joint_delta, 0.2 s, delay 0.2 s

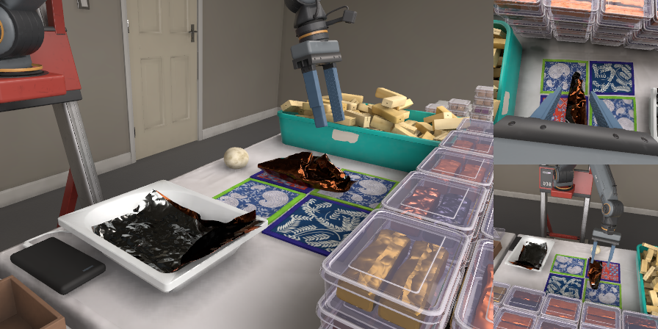R joints -30 39 85 -18 41 49, 723 324 164, 34 -4 -94, -11 -99 0, 70. Torso joints 591. Camera 1018 -476 352, -50 79 -34, 84 55 4

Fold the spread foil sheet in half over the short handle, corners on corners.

R461538450459604512490
